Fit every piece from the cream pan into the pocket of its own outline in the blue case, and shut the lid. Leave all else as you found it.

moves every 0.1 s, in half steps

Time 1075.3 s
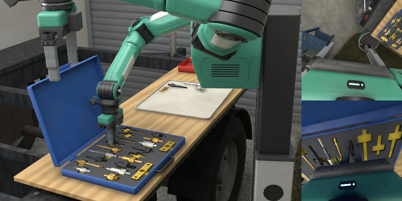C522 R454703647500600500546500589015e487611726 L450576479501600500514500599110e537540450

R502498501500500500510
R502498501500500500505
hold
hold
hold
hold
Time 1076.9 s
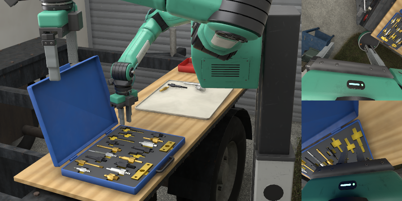C522 R467692672499600500571500570026e506603747 L451575479501600500514500599110e537540450

R552500593500530500500
R551498595500530500500e585466553
R548498595500530500500e583464544
R544500598500530500500
R542500596501528498500
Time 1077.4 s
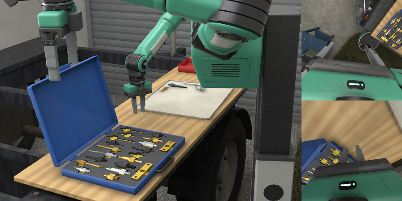C522 R480692699499600500588501547026e531595761 L451576479501600500514500599110e537540450

R539498599501528498500
R534500598500530500500
R532500602500530500500
R529498602500530500500
R529498599500530500500
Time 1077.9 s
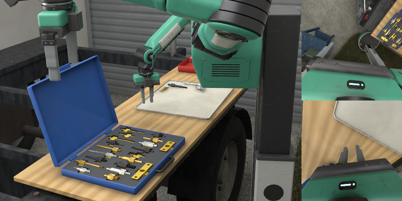C522 R489692727500600500598500519026e553586767 L451576479501600500514500599110e537540450

R529500599500530500500
R529500602500530500500
R529498602502530501500
R528498601503528499500
R529500602501530498500
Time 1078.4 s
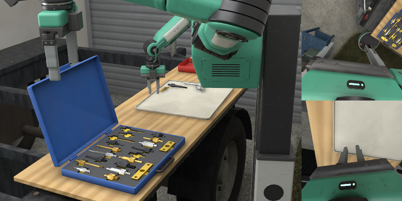C522 R496692755500600500600500491026e567579767 L451575479501600500514500599110e537540450

R528500601500530500500
R529498599500528500500
R529498599502530501500
R529498599502530501500
R528498601500528500500
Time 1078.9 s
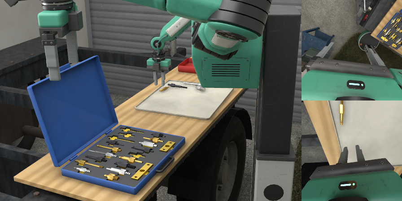C522 R504692784500600500593500463026e572576767 L451575479501600500514500599110e537540450

R527498598500528500500
R524500585503526499500
R522502573503522499500
R517508559500518500500
R514514545500514500500
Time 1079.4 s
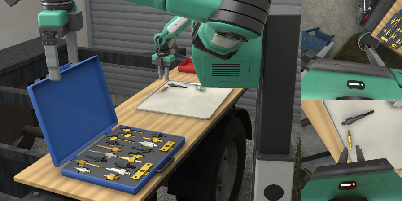C522 R509693803500600499583500445026e570578767 L451575479501600500514500599110e537540450

R510518528502510501500
R506516513502508501500
R503508502
R503502499
hold
hold
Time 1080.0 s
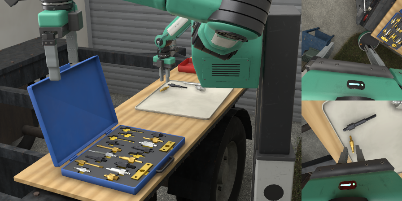C522 R510696808500600500580500440026e567580767 L451575479501600500514500599110e537540450

hold
hold
R501498498
R500498496
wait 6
R504514500500502500500
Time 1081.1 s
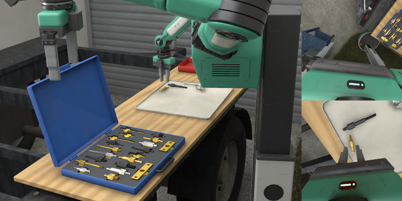C522 R510696807500600500580500440026e567580767 L451575479501600500514500599110e537540450

R503532502
R502538501500502500500
R502536501
R503528499
R501518498
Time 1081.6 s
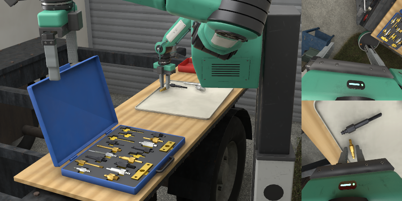C522 R510706808500600500579500439026e562585767 L450575479501600500514500599110e537540450

R503506499
hold
R501498498500500500474
hold
hold
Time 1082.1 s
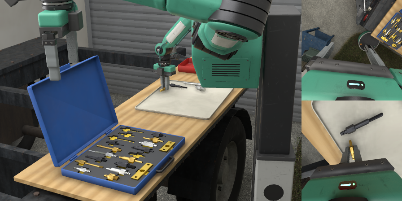C522 R510707808500600500579500439015e561586767 L451575479501600500514500599110e537540450

hold
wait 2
R501484498
R501466498
R501446491500506500500
R498436477500514500500
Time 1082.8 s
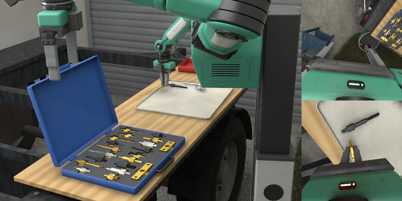C522 R510701807500600500578500437015e565582767 L450575479501600500514500599110e537540450

R489448447500522500500
R479466418500526500500
R474482400500528500500
R473494394500528500500
R473500394500528500500
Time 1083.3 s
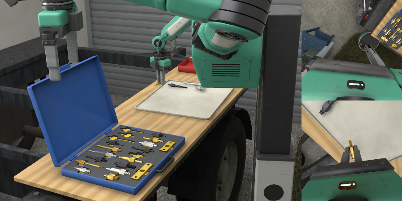C522 R504693785500600501561501421015e572577767 L451576479501600500514500599110e537540450

R474500393499528502500
R474498393499528502500
R474498393498530499500
R473498394498530499500
R475498396500528500500
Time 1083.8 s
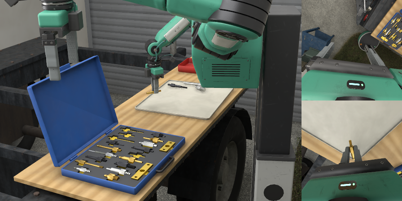C522 R497693758500600500540500408015e568579767 L451575479501600500514500599110e537540450

R474500393500528500500
R474500393500530500500e452526500
R475498396500528500500
R474496397500528500500
R475500396500530500500
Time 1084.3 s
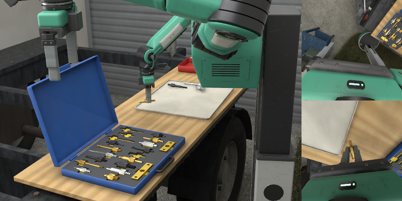C522 R488693726500600501511500401015e555587767 L451576479501600500514500599110e537540450

R473500394499528502500
R471498393499528502500
R470498395500530500500e418546476
R470500399500528500500e416542472
R465498399500528500500
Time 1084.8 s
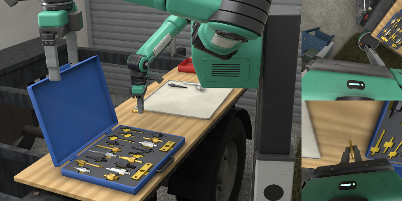C522 R480693697500600500483500401015e535600761 L451576479501600500514500599110e537540450

R465498399500528500500
R464498401499528502500
R468500413499524502500
R471504424500522500500
R477512440500518500500e447532456
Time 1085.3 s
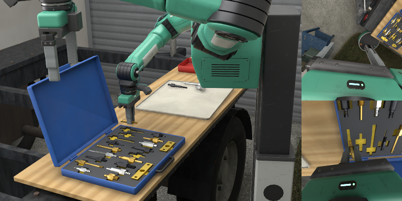C522 R471693673500600500462500408015e515613748 L450576479501600500514500599110e537540450

R483518456499514502500
R490522475
R499520490
R502512501500500500500
hold
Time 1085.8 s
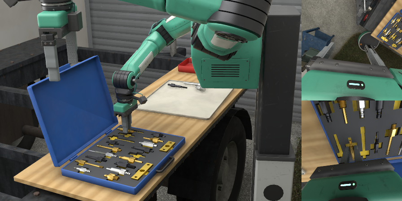C522 R467699664500600500454500411015e510618743 L451576479501600500514500599110e537540450

hold
hold
hold
hold
R502498504
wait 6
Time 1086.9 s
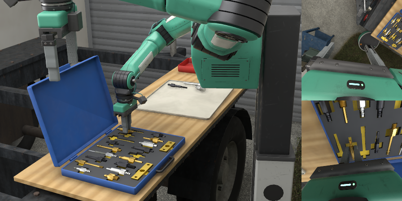C522 R467699665500600500454500411015e510618743 L450576479501600500514500599110e537540450

R506504502
R506510502499500502500
R506512502
R503508502
R502506501
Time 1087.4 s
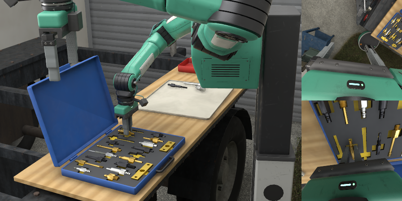C522 R468701665499600500454500411015e511619743 L451576479501600500514500599110e537540450

R502506501
R502506501
R502504501
hold
hold
hold
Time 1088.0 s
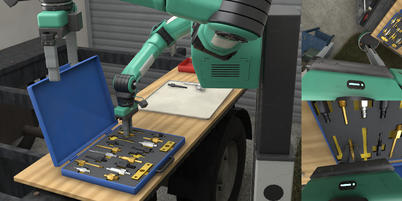C522 R468702665499600500454500411015e511620742 L450576479501600500514500599110e537540450

R503500502502500501510
R503500502502500501505
hold
hold
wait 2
R503484502
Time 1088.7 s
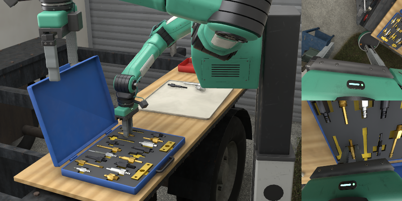C522 R468703665499600501454500411020e511620742 L450576479501600500514500599110e537540450

R504468505500500500516
R511456516500502500500
R523452534498506499500
R537464560498508499500e551460547
R550484577500506500500e568456553
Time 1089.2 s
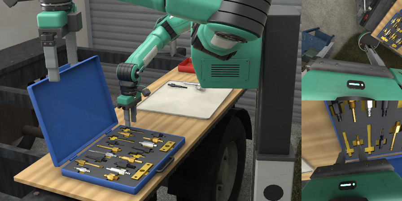C522 R471693670499600500452500413036e518613750 L450576479501600500514500599110e537540450

R558494587500508500500e581456552
R559498593500508500500e587452549
R557500592500508500500
R558500590500508500500
R562500592500508500500
